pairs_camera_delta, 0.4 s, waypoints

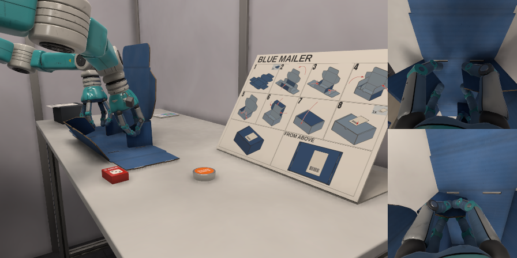R -175 8 901, 27 90 34, -92 14 37, 1, tips 0 -7 121, 7 0 122, 0 7 124, -7 0 121. L -327 -18 1042, 13 99 6, 19 -8 98, 52, tips 0 32 123, 32 0 123, 0 -33 124, -32 0 123. Base. Camera 244, -2 -98 -21

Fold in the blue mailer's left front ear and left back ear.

R: position x=-2 y=+9 z=+1 rotation rx=-0.9 ry=-0.8 rz=+0.6 grip=-1 thumb thumb_x=+0 thumb_y=+25 thumb_z=-19 index index_x=-35 index_y=+0 index_z=-34 middle middle_x=+0 middle_y=-37 middle_z=-37 ring ring_x=+33 ring_y=+0 ring_z=-31 | L: position x=-4 y=-6 z=+30 rotation rx=+2.2 ry=-0.3 rz=+1.4 grip=+1 thumb thumb_x=+0 thumb_y=+0 thumb_z=-1 index index_x=+1 index_y=+0 index_z=+0 middle middle_x=+0 middle_y=+0 middle_z=-1 ring ring_x=+0 ring_y=+0 ring_z=+0 | base forward=+0 left=+0 turn_left=+0.0
